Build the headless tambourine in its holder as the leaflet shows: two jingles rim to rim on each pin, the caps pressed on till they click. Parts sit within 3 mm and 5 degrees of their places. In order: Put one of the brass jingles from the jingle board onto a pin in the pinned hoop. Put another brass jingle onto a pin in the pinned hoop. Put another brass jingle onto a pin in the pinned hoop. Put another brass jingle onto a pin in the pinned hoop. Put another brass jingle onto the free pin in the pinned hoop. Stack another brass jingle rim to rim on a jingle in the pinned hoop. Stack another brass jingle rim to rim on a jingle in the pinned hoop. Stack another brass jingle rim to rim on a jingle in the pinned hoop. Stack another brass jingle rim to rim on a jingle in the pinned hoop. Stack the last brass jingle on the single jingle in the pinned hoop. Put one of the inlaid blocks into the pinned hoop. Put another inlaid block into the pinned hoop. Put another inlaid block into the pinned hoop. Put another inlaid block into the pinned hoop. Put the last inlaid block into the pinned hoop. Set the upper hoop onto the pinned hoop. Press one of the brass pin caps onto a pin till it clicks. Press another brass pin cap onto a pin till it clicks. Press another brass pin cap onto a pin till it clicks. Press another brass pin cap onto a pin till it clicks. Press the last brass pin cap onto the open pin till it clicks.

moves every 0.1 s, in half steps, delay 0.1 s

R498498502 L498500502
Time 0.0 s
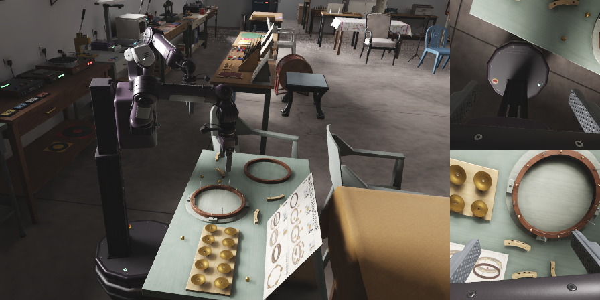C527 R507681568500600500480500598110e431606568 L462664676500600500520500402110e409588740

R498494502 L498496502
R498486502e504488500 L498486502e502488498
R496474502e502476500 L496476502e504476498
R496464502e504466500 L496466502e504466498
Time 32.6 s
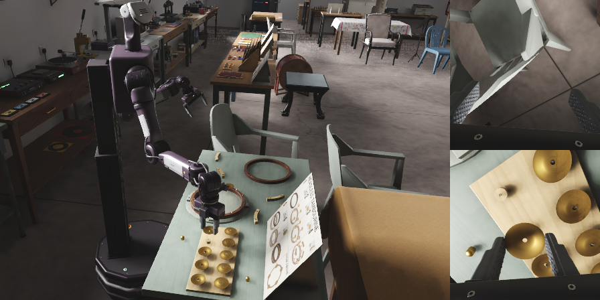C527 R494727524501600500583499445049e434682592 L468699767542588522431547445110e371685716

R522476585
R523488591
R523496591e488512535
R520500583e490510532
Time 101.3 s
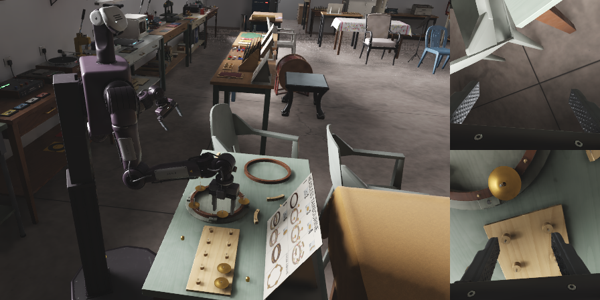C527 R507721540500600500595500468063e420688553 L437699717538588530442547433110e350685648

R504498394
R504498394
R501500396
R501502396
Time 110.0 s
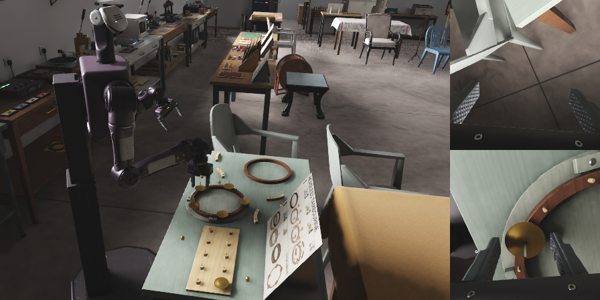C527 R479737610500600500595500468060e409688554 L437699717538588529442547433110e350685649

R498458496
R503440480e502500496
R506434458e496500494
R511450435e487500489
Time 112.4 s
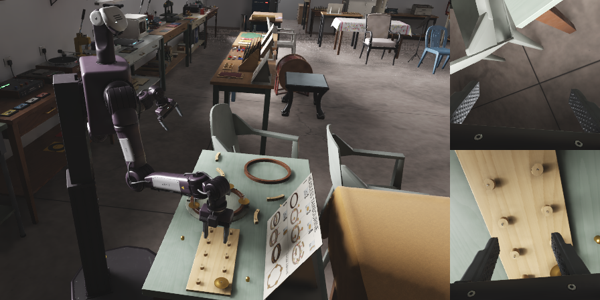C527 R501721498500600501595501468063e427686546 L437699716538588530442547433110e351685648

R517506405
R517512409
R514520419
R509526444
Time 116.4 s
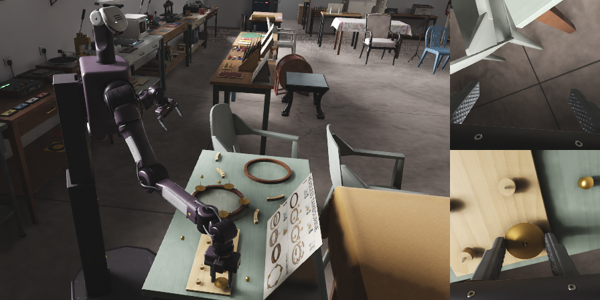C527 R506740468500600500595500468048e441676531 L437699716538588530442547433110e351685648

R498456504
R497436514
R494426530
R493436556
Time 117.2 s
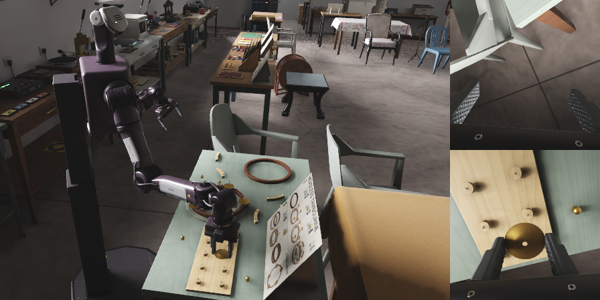C527 R506721485500600500595500468048e434682539 L437699717538588530442547433110e351685648

R482500605e457520548
R477500603
R471500601
R467500600
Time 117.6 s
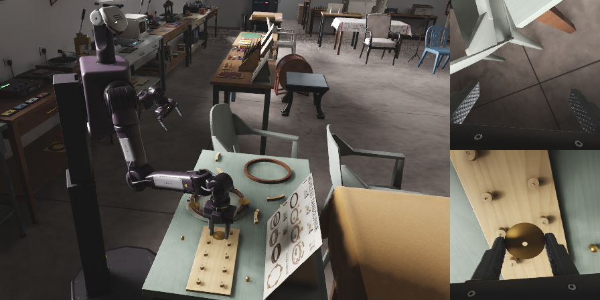C527 R502721508500600500595500468048e424687549 L437699717538588530442547433110e350685649

R465500598
R461500598
R457500596
R453500596
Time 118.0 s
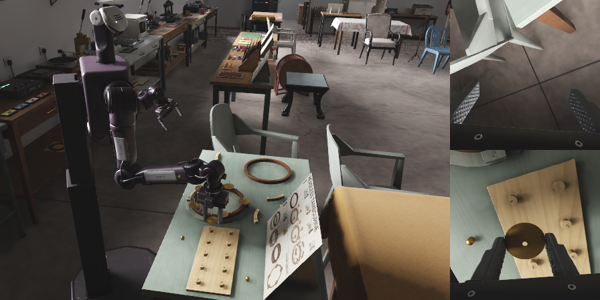C527 R495721531500600500595500468048e411689554 L437699717538588530442547433110e350685649

R451500594
R449500591e444492501
R447500589
R447500585
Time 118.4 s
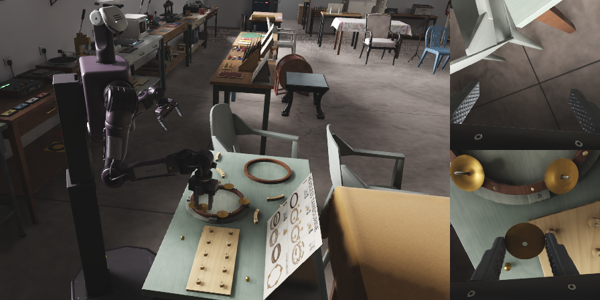C527 R485721552500600500595500468048e397687555 L437699717538588530442547433110e350685649

R450500577
R459500560
R472500541
R487500519
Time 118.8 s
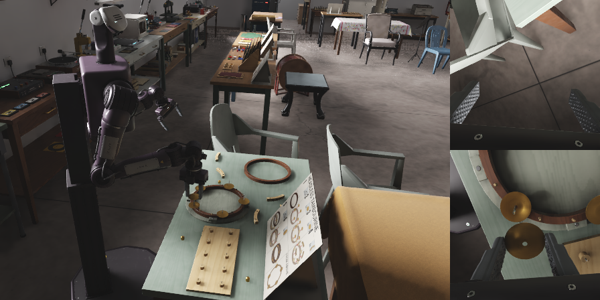C527 R475721569500600500595500468048e388685549 L437699717538588530442547433110e350685649

hold
hold
hold
hold
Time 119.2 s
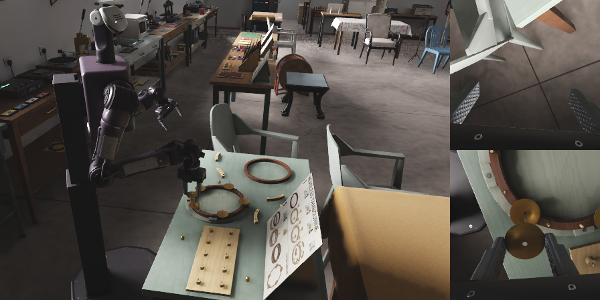C527 R473722571500600500595500468048e388684548 L437699717538588529442547433110e351685649

R500500496
hold
hold
hold
R501510510
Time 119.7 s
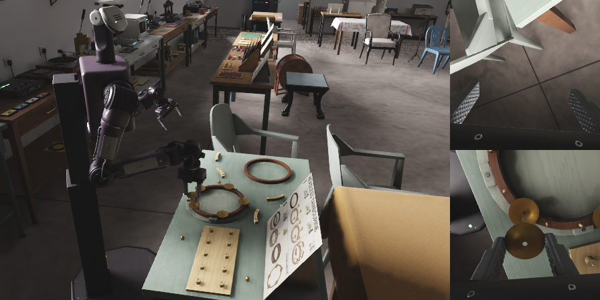C527 R473722571500600500595500468048e388684549 L437699717538588530442547433110e350685649

R505520520
R505524520
R503524514
R502522506
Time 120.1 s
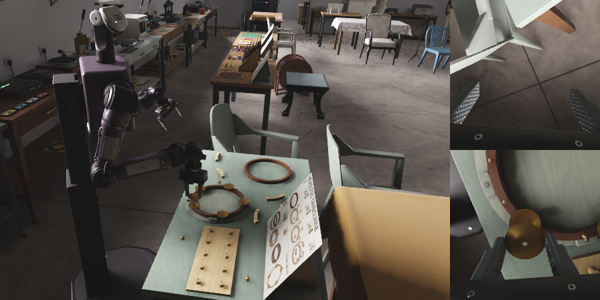C527 R475726575500600500595500468048e389685548 L437699717538588529442547433110e350685649

R498520502
R498526500
R498532500
R500532500
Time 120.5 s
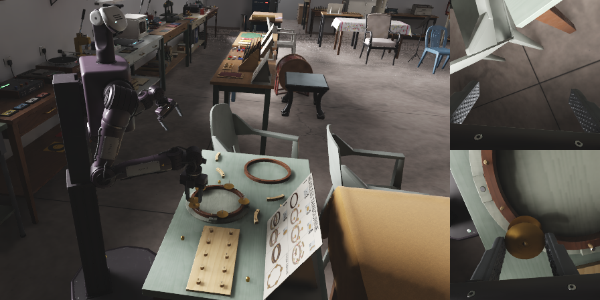C527 R475732575500600500595500468048e389685549 L437699717538588530442547433110e350685649

R498530500
R498518500
hold
hold
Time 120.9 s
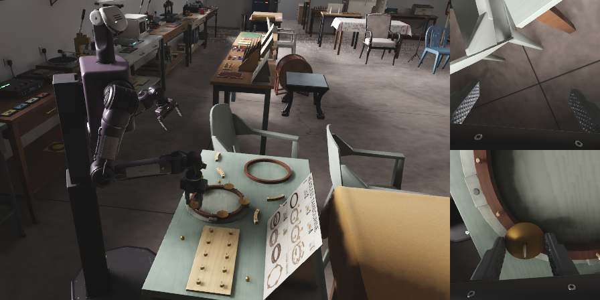C527 R475737575500600500595500468048e388685550 L437699717538588529442547433110e350685649

R498498498500500500512
hold
hold
hold
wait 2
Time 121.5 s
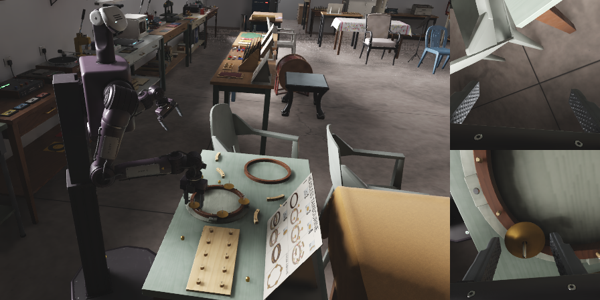C527 R475737575500600500595500468060e388685550 L437699717538588529442547433110e350685649

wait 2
R498480500
R502460500500500500478
R516444497500498500500
R534436494
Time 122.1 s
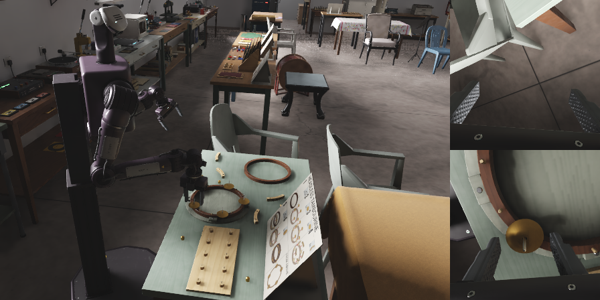C527 R475733575500600500595500468060e389685549 L437699717538588529442547433110e350685649

R561448491500496500500
R583466488500494500500
R595482487500494500500
R599494487500494500500
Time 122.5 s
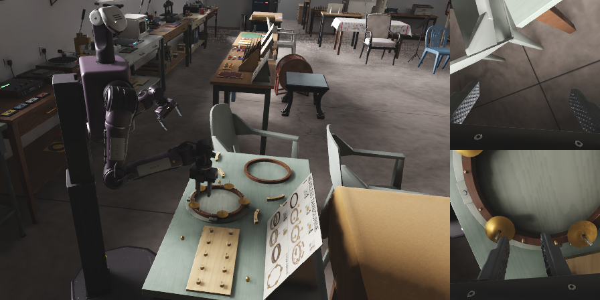C527 R488722573500600500596500471038e403688552 L437699717538588529442547433110e351685649

R599498487500492500500
R599498485500492498500
R597498485500494498500
R597502487500494498500
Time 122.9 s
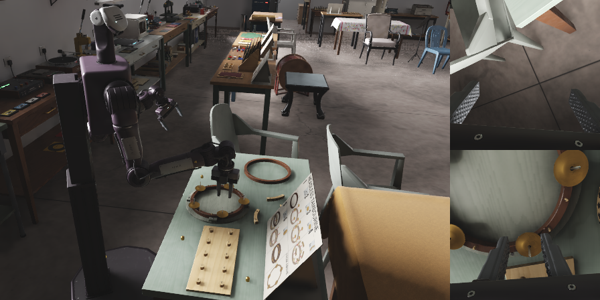C527 R511721570499600500597501477038e424687558 L437699717538588530442547433110e350685649

R595508487500494498500
R591516487500494498500
R581528488498494498500
R569540492498494498500
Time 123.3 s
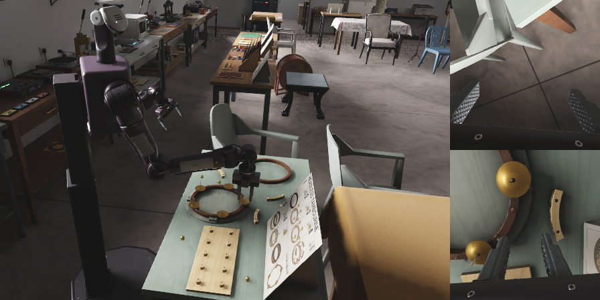C527 R532724567499600500598501481038e443681560 L437699717538588530442547433110e350685648

R542542494
R516536497
R502520498
R498504500
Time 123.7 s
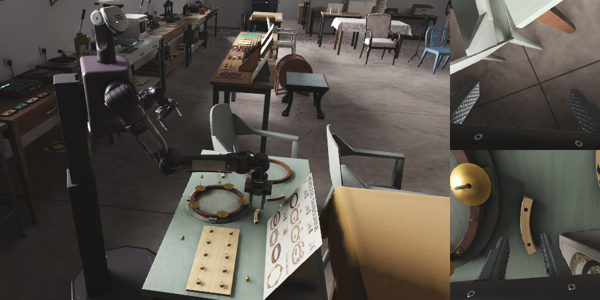C527 R543732566499600500599501484038e452676561 L437699717538588530442547433110e350685648

hold
hold
hold
hold
hold
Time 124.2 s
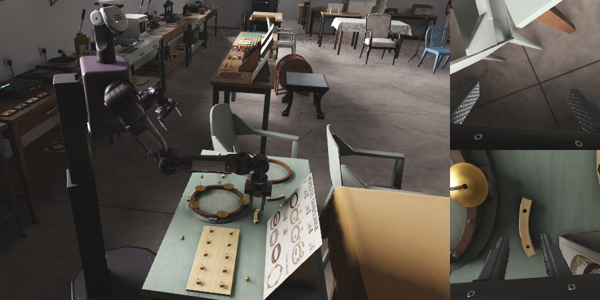C527 R543733566500600500599500484038e452676561 L437699717538588530442547433110e350685648

R496498502
hold
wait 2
R498512500
R498526500
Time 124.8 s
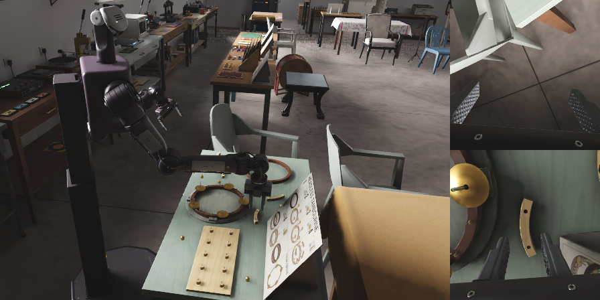C527 R542733566500600500599500484038e452676561 L437699717538588530442547433110e350685648

R498534502
R498538502
R498534500
R496526500
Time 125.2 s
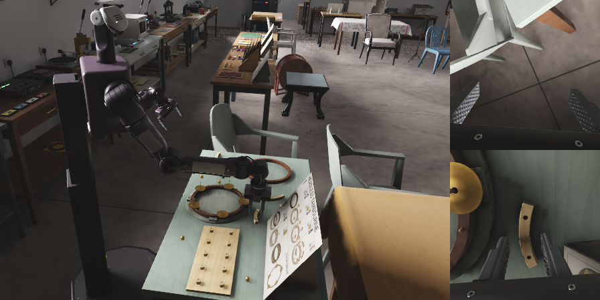C527 R543741566500600500599500484038e452676562 L437699717538588530442547433110e350685648

R496512500
R498502500
hold
R498498500500500500462
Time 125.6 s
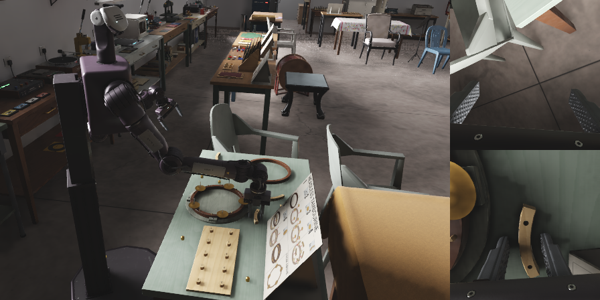C527 R542745566500600500599500484038e453675562 L437699717538588530442547433110e350685648

hold
hold
hold
hold
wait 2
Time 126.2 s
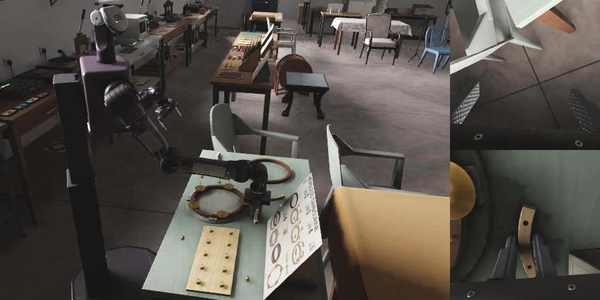C527 R542745566500600500599500484014e453675562 L437699717538588530442547433110e350685648

hold
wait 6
R498478500
R496456500
R490434503
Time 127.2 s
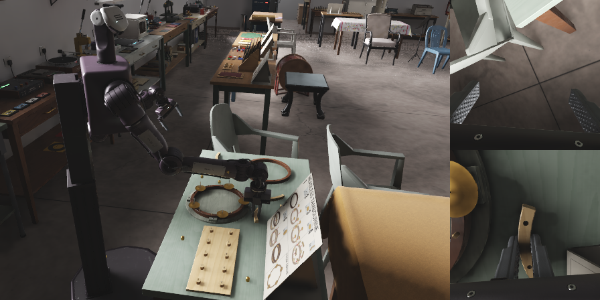C527 R543742566500600500599500484013e453676562 L437699717538588530442547433110e350685648

R482422507
R463422514
R441436523
R422456532
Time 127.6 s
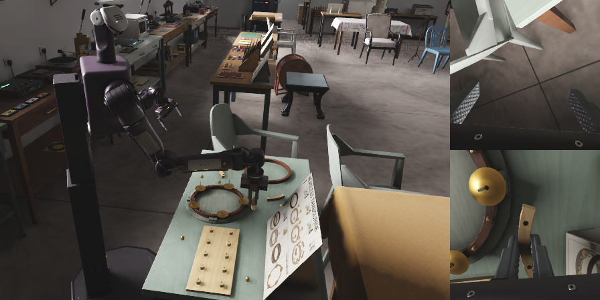C527 R537726568501600500599499484013e448679561 L437699717538588530442547433110e350685648

R410476535500498500500e430530502
R402490539
R400498539
R402500539500498502500
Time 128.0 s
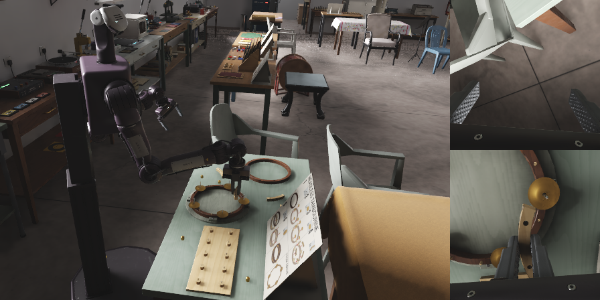C527 R517721577501600500599499485013e432685561 L437699717538588530442547433110e350685648

R402502539
R404504539
R406506539
R410510535500498502500
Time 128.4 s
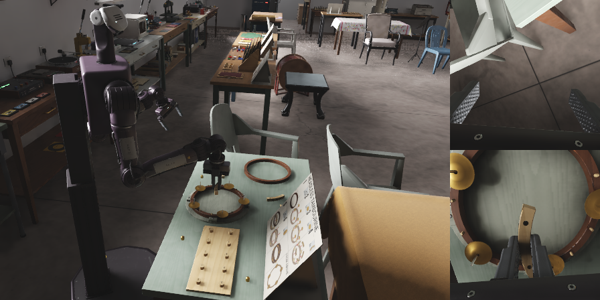C527 R496722586501600499599499486013e415688557 L437699717538588529442547433110e350685648

R416514532
R439518523
R463520514
R484514505
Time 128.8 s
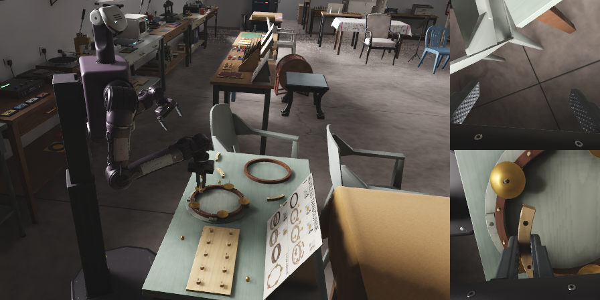C527 R481725592500600499599500486013e403688551 L437699717538588529442547433110e350685649

R496504502
hold
hold
hold
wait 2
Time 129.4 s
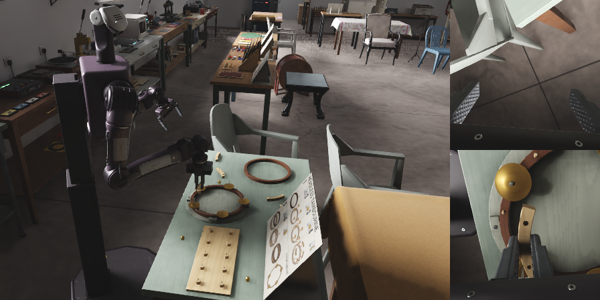C527 R480726593500600499599500486013e402688550 L437699717538588530442547433110e350685649

hold
hold
R500500498
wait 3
R484510499
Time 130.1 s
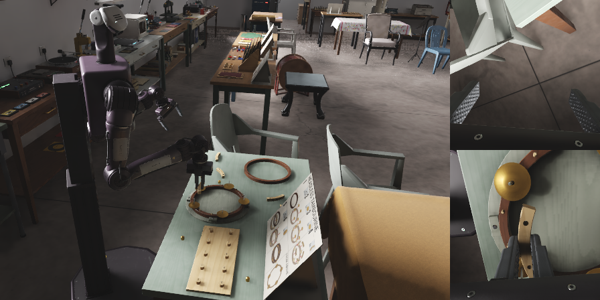C527 R480726593500600499599500486013e402688550 L437699717538588529442547433110e350685649

R470522500
R464530500
R464532500500498500500
R474528501
